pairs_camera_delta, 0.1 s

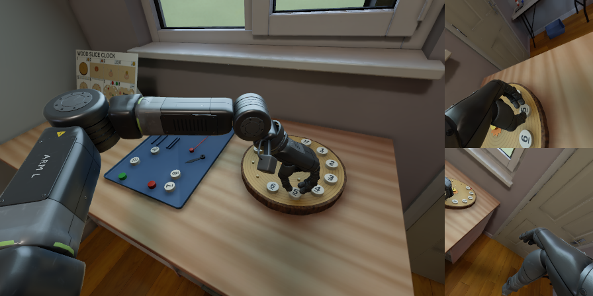R 439 104 -27, 10 75 65, 47 -61 64, 96, tips 15 -12 123, 21 106 124, 4 106 125, -13 107 122, -28 104 102. L 176 93 483, 10 76 65, -99 5 9, 14, tips 15 -33 124, 24 -62 125, 6 -62 125, -10 -41 66, -21 -40 59. Base. Head 29 30. Camera 466, -10 -76 -65

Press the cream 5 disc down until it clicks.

L: position x=+0 y=+2 z=+2 grip=-1 thumb thumb_x=+0 thumb_y=-2 thumb_z=+0 index index_x=+0 index_y=+0 index_z=+0 middle middle_x=+0 middle_y=+2 middle_z=-1 ring ring_x=+0 ring_y=+1 ring_z=+0 little little_x=+0 little_y=+0 little_z=+0 | head pan=-0.1 tilt=+0.0
